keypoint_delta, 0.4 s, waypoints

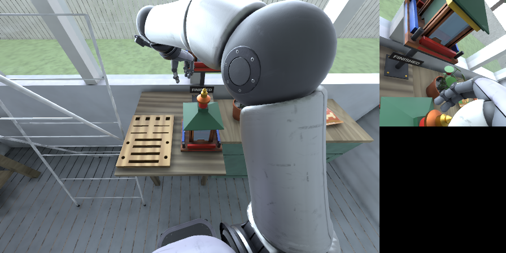R -26 278 453, -1 100 0, 70 1 71, 36, tips 12 15 104, 20 63 106, 5 64 106, -8 34 55. Base. Head -15 51. Camera 1438, 0 78 63, 100 0 0

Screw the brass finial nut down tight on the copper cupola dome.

done
